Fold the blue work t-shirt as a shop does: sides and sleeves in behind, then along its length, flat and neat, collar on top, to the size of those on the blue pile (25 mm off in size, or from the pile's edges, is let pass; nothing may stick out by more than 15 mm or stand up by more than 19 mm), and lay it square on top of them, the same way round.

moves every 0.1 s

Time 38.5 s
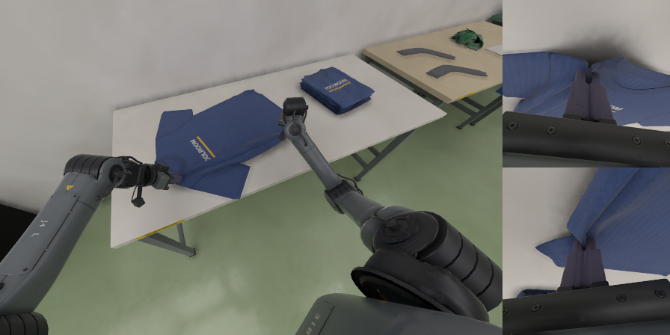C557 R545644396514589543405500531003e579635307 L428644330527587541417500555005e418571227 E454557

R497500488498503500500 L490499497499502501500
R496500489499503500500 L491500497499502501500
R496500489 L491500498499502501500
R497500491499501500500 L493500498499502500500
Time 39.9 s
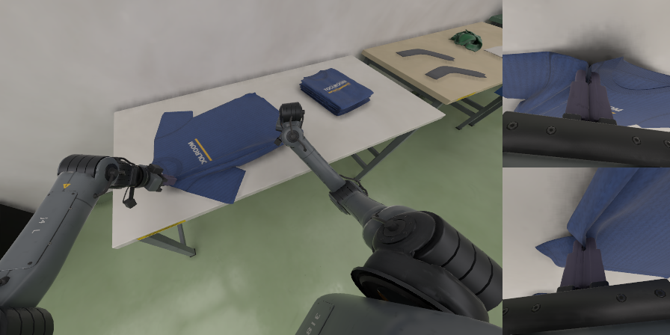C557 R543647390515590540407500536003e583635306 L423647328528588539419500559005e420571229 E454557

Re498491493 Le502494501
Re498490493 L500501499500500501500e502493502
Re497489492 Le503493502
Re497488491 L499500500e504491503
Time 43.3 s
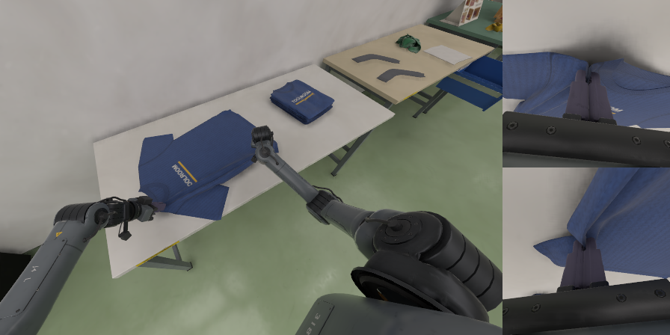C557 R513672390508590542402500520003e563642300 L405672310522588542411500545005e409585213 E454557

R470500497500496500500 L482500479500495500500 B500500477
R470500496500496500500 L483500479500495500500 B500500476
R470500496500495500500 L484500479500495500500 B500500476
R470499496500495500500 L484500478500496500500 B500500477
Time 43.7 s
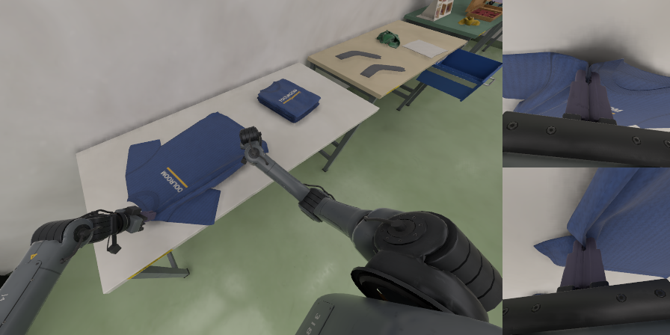C557 R500672388505590543401500513003e555640302 L398672301518588544408500539005e403585202 E454557

R471500495500495500500 L484500478500496500500 B500500477
R472500495500496500500 L485500479500495500500 B500500478
R473500495500496500500 L487500480500495500500 B500500478
R474500495500496500500 L487500480500496500500 B500500479
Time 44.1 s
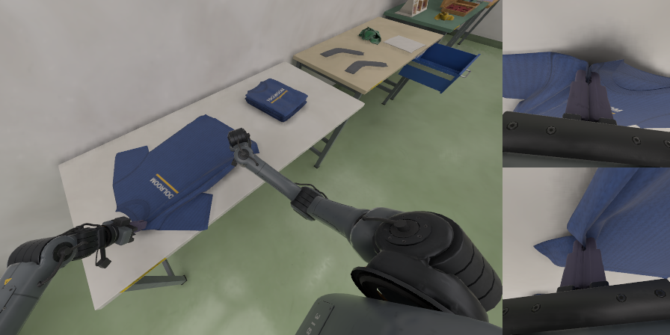C557 R488672386503590543400500507003e548638302 L392672292515588545405500532005e399586192 E454557

R476500494500496500500 L488500481499497501500 B500500481
R477500494500496500500 L489500482499497500500e495495485 B500500482
R479499495500497500500 L490499484500497500500 B500500483
R482500495500497500500 L491500485500497500500 B500500485
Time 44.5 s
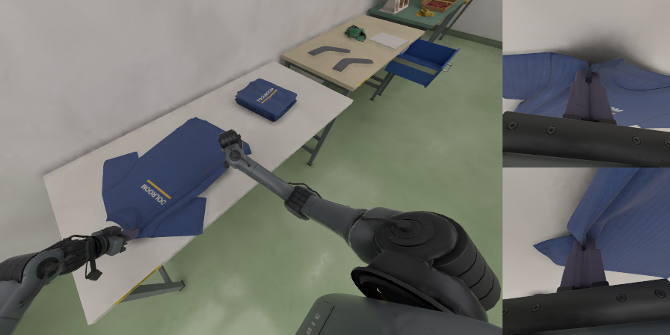C557 R478672383500590543400500502003e543637302 L387672284513588546404500527005e397585185 E454557

R484500495500497500500 L493500487500497500500 B500500487
R486500496500498500500 L494500488500497500500 B500500488
R488500497500498500500 L495500490 B500500490
R491500498 L495500492500499500500 B500500493
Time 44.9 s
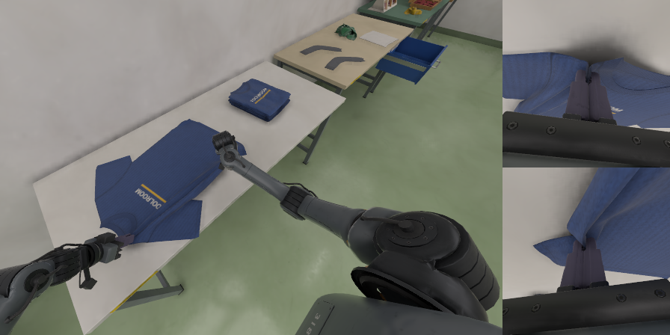C557 R472672382499591542400500498003e539636302 L385672280511588546403500524005e396585180 E454557

R494500498 L497500495500499500500 B500500495
R497500499 L498500496 B500500497
R499500500
hold
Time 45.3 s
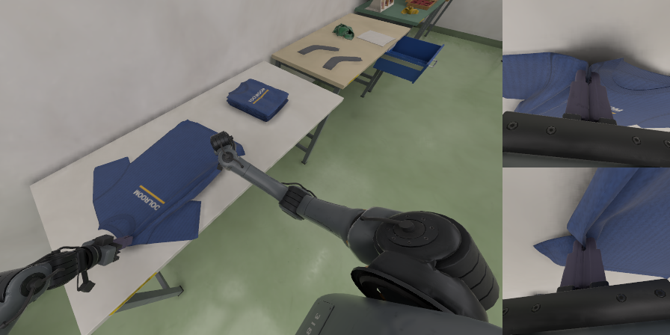C557 R470672381499591542400499498003e538635302 L384672278511588547403500523005e395585179 E454557

L500500500
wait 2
R500500500 L500500500
hold
R500500499 L499500500
R501499496500501500500 L497499499499501500500
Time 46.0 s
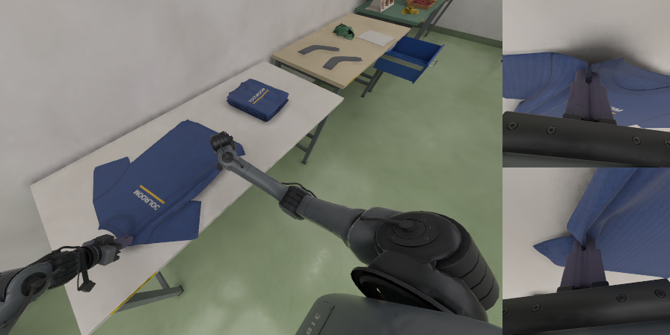C557 R470672381499590543400499498003e538635302 L384672279511588547403500523005e396585179 E454557

R502498492499502499500 L495499497499502500500
R501499490 L493500496499502500500
R500500489499502500500 L492500495499502501500
R500501487499503500500 L492499494499502501500
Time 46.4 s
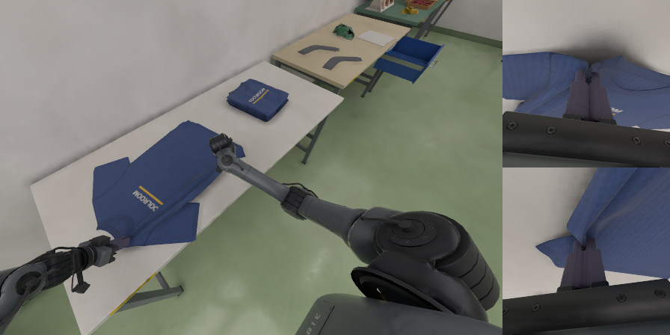C557 R471672377500591541400500500003e540636302 L381672277512588545404500526005e395584180 E454557

R501500486499503500500 L491500493499502500500
R500500486499503500500 L490500494499503500500
R500500486499502500500 L490499494498503501500
R500500485499503500500 L490499494498503501500
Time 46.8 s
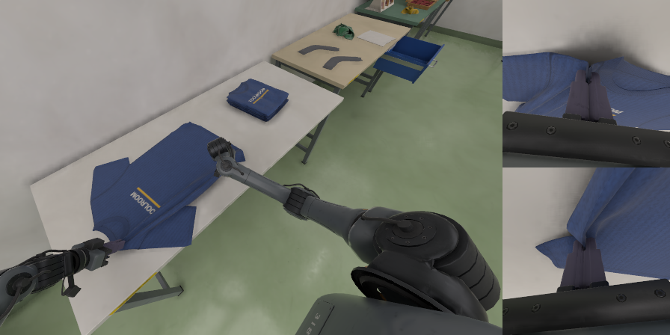C557 R471671371501591540400500504003e542637302 L378672275514589543405500530005e395583180 E454557

R500500484498503500500 L490500493499503500500
R499500483498503500500 L489501493499503500500
R499500483499503500500 L488500493499503501500
R499500484499503500500 L489499494498503501500
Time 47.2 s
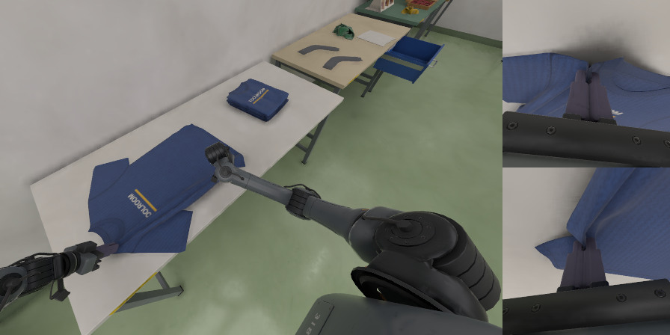C557 R470671363503592538400499509003e544637302 L372672272515590541406500535005e395582181 E454557

R499502484499503499500 L489501494498503501500
R499504484499503499500 L489504494499503501500
R499506484498503500500 L489507493499503500500
R499508484498503500500 L490508494499503500500
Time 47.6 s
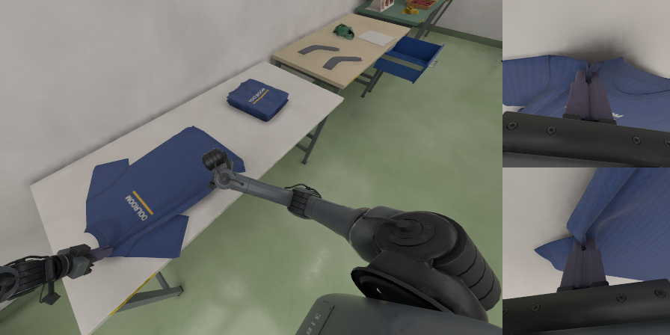C557 R470673356505593536401500513003e545638302 L368673269517591539408500539005e396582184 E454557

R498508485499503500500 L490508495498502501500
R498507486499503500500 L490507495498502501500
R498507487499503500500 L491507496499503501500
R498507488499502500500 L491507496
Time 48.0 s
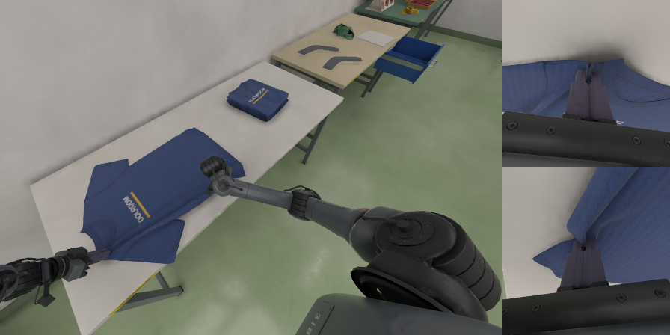C557 R469676350507594535402500518003e545638301 L364676267517592536410500543005e397583189 E454557

R498508489499502500500 L492507497499502501500
R499508491 L493507496
R499506494500501500500 L495505498
R500503496 L497503498
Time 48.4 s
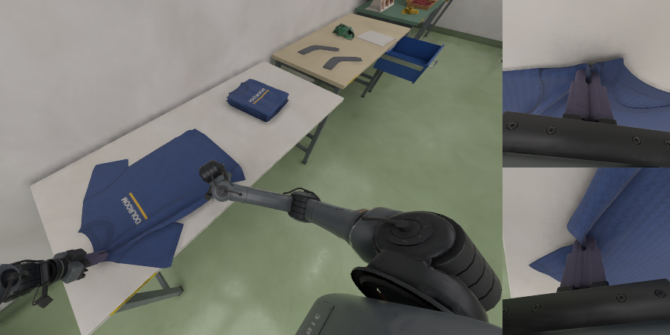C557 R468679346507594534402500520003e545639299 L361679266518592535411500545005e398584192 E454557

hold
hold
hold
R501503500499500500517 L500502499500501500515
R501504500499500500540 L500504499500501500540
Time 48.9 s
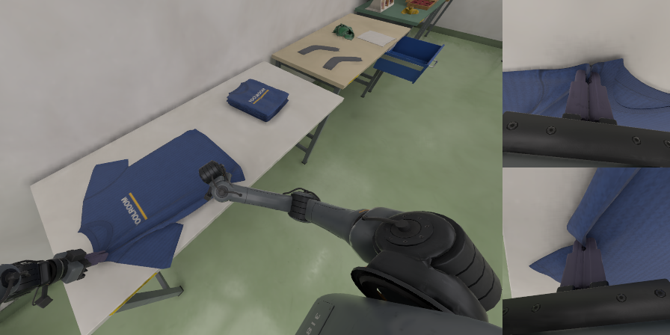C557 R468679346507594534402500520003e545639299 L361679266518592535411500545005e399585193 E454557

R501503499500500500540 L500503499499500500540
R501503499500500500540 L500502499499500500540
R501503499500500500540 L500502499500500500540
R501502500500500500540 L501501499500500500540
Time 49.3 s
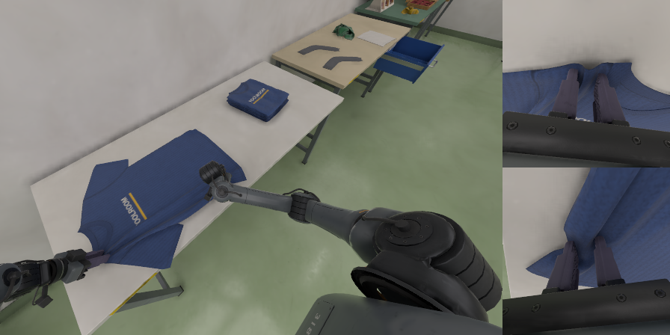C557 R468680345507594534402500520031e545640299 L360680266518592535411500545030e399585193 E454557

R502502500500500500526 L502502500500500500528
hold
L501501500
hold
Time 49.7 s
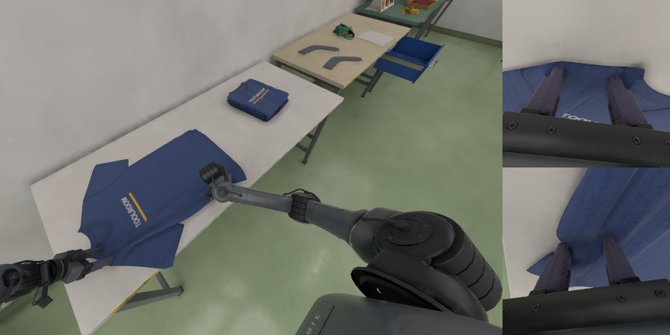C557 R468680345506594534402499520043e545640299 L360680266518592535411500545058e399585193 E454557

hold
hold
hold
R501500500
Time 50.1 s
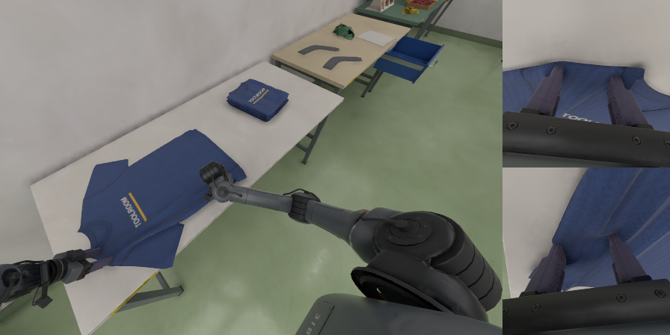C557 R468680345506594534402499520057e545640299 L360680266518592535411500545058e399585193 E454557

R501495500 L502495500
R500488500 L502488500
R499480501 L500480501
R499474501 L499474501
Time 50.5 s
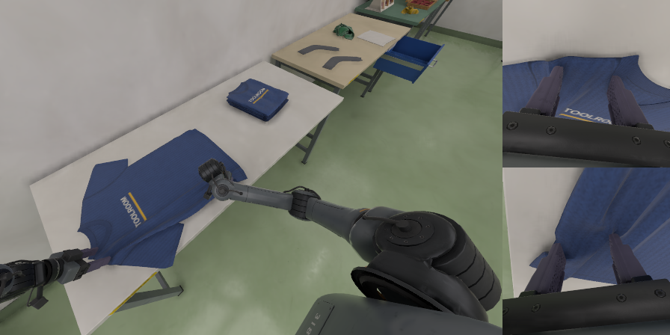C557 R468675345506594534402500520057e546638302 L360675265518592535411500545058e398582191 E454557

R500474500 L500474501
R500478500 L500478500
R501488500 L501487500
R500496500
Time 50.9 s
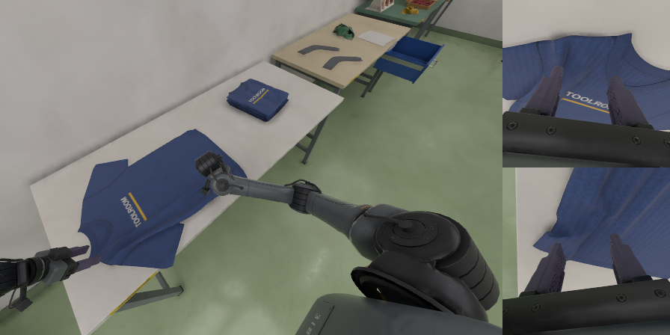C557 R468666346506594534402499520057e546635306 L360666266518592535411500545058e396577188 E454557

hold
hold
E502500
E518499
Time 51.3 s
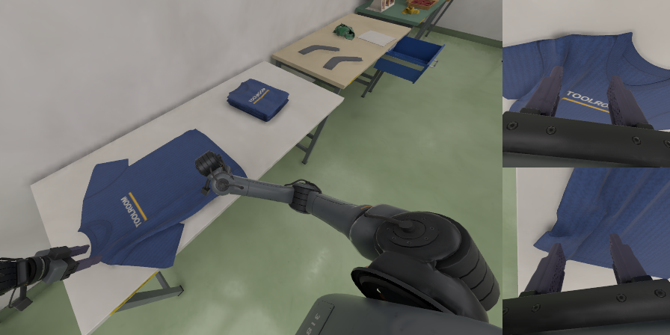C557 R469666346507594534402500521057e546635306 L361666267518592535411500546058e396577189 E455557

E547497
E581495
E609493
E623492
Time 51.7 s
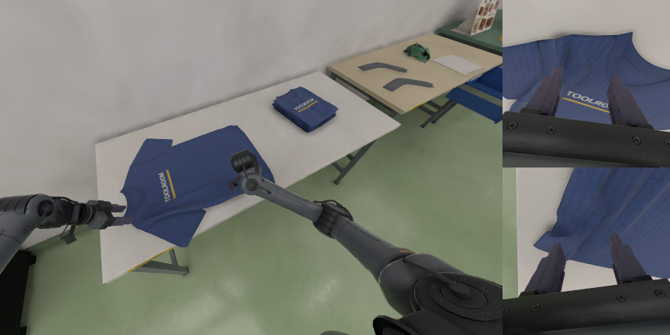C556 R510666349518594529415500553057e569635285 L381666312529592527432500574058e387577227 E475556

E620492
E600494
E567496
hold
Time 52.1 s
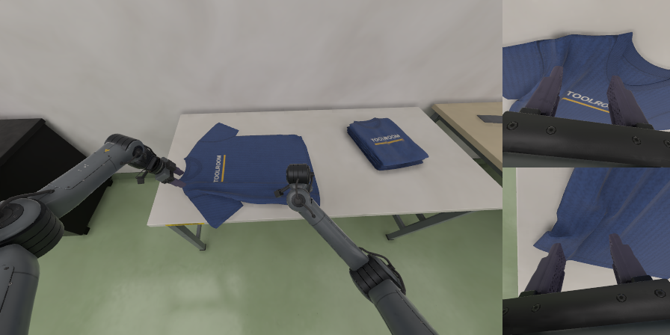C554 R556667335528594520444500583057e584636252 L423667353537592513468500595058e395578272 E498554

hold
hold
hold
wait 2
R505500503499504502500 L500500499500502503497
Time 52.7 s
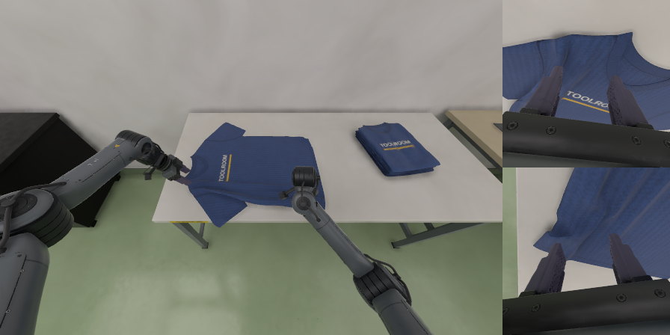C554 R559667333529594519446500584057e585636250 L427667355538592512470500595058e396578275 E500554

R510500507498508505497 L501500497499504506496
R513499511498511506500 L502499497499505508500
R515499512498512507500 L502499497499506509500
R517499512498514508500 L501500495498507510497e513489508
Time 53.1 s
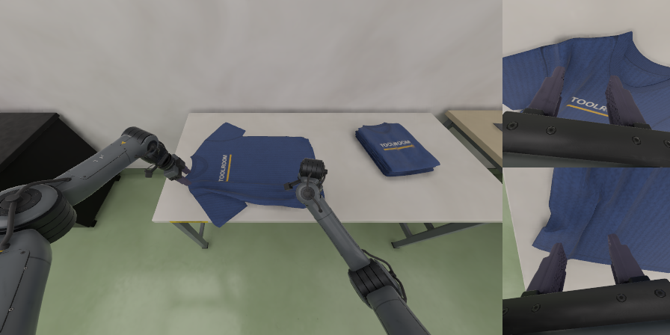C554 R564667337522597512460498592054e581635252 L427667353528596508478498597054e399576277 E500554

R517499513498515509495 L502499495498508510495
R518499514498515509500 L502499495498508511500
R518499514498514508500 L502500495498508511500
R517499512497513508500 L502500495498508510500
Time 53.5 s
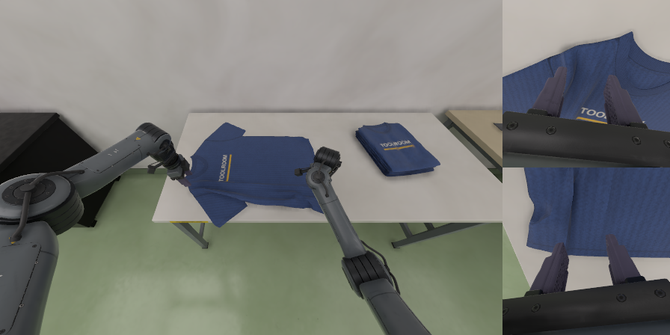C554 R572666343511599504482498598049e576632258 L428666351513599503490499599049e406571280 E500554

R515499511498513508496 L502499495499507509497
R513500510498511506500 L501499496499506508500
R510500508499509505500 L500500496499505507500
R506499505500505503500
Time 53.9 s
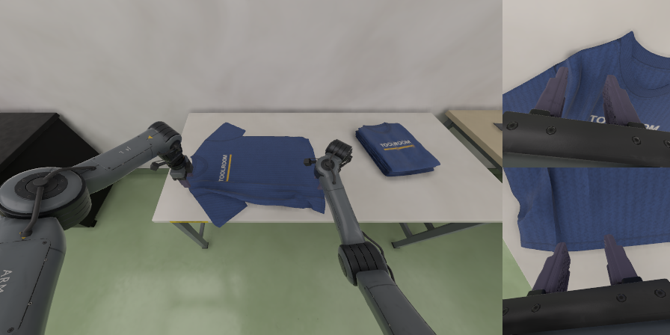C554 R578666347501600500499500600045e573627263 L428666349501600500500500600046e410569282 E500554

R502500501
hold
hold
R502505498 L501505501
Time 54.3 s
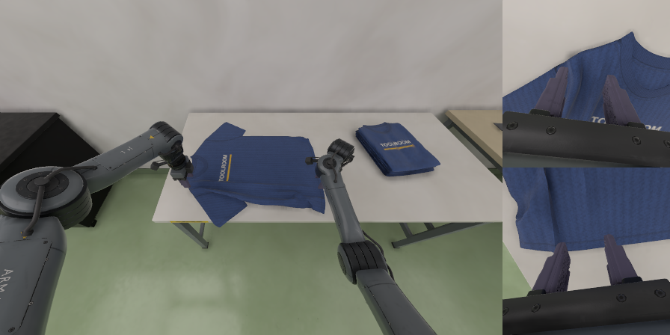C554 R579666347500600500500500600045e573627264 L428666349500600500500500600046e410569282 E500554

R503510496 L502510501
R502514494 L502514501
R502516494 L501517502
R503518494 L500518503
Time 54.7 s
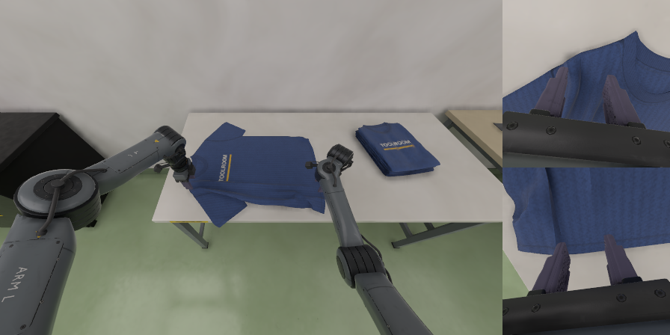C554 R580672345500600500500500600045e572629261 L429672350500600500500500600046e413573283 E500554

R504519493 L500519503
R504517494 L501517502
R502514496 L501515501
R501511498 L501511501
